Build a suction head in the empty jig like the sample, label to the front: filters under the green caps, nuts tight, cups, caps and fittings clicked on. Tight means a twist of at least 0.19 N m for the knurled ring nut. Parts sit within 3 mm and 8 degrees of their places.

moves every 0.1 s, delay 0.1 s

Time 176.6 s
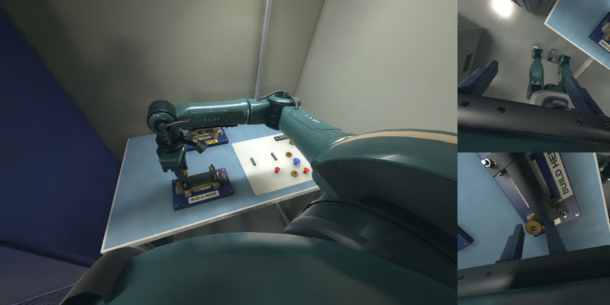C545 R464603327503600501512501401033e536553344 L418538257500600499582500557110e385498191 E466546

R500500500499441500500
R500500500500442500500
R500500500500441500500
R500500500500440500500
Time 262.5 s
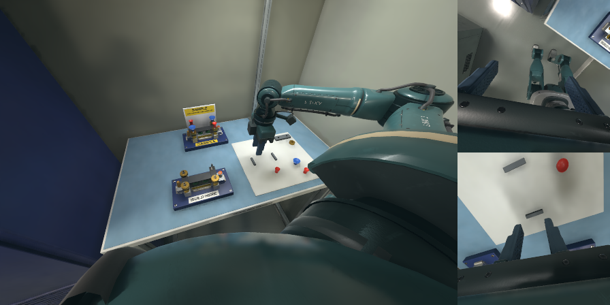C545 R530602355499600500523501403036e599541324 L418538257500600499582500557110e385498191 E466546

R542507526500468499500
R543508527500467499500
R542508527501468499500
R542508526501469499500
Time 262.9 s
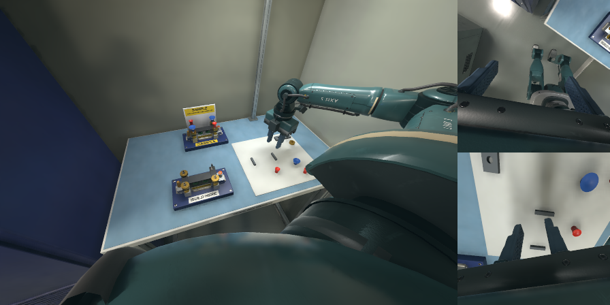C545 R549606367499600499566500425036e605539318 L418538257500600499582500557110e385498191 E466546

R540507524500471498500
R535506521500475498500
R528505518500480499500
R523505514501485499500
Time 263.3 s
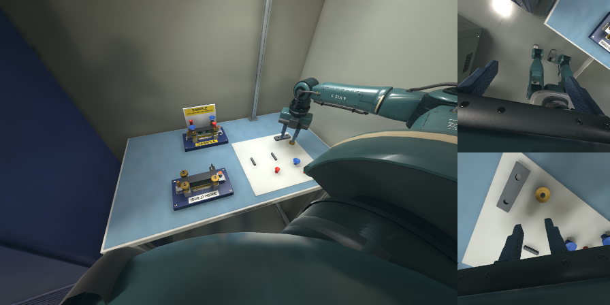C545 R566609378500600498591499459036e606539317 L418538257500600499582500557110e385498191 E466546

R515503509501490499500
R509501505500494499500
R504500503
R501500501500499500500
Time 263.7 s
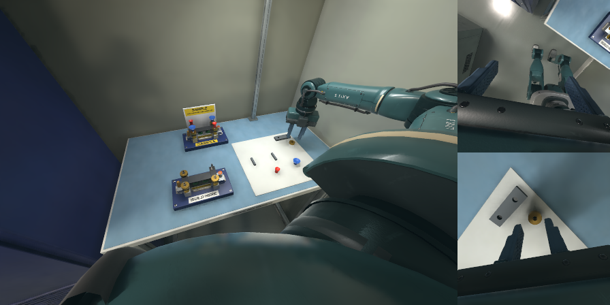C545 R573610382501600498597499475036e605539317 L418538257500600499582500557110e385498191 E466546

hold
hold
R500507500
R500513500
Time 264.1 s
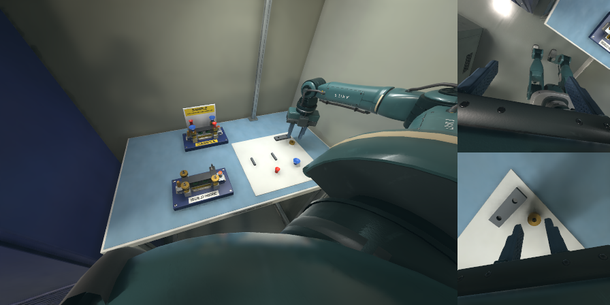C545 R573610382501600498597499476036e605539317 L418538257500600499582500557110e385498191 E466546

R500516500
R500517500
R500513500
R500507500
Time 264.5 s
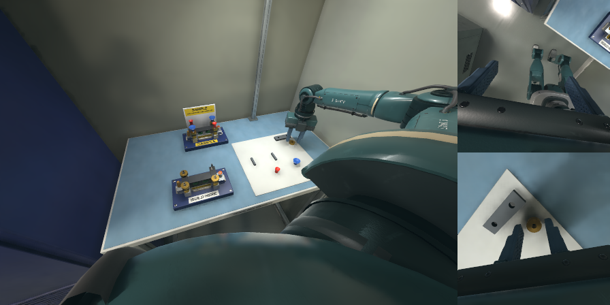C545 R573617382501600498597499476036e604540318 L418538257500600499582500557110e385498191 E466546

R500503500
hold
hold
R500500500500500500464
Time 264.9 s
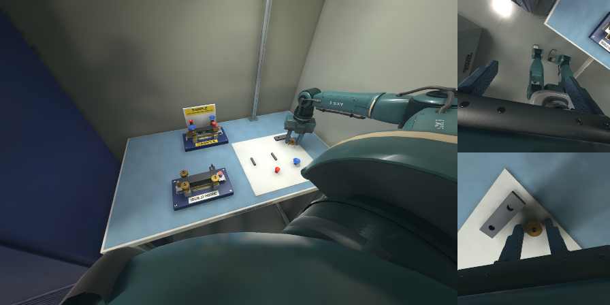C545 R573619382501600498597499476036e604541319 L418538257500600499582500557110e385498191 E466546

hold
hold
hold
hold
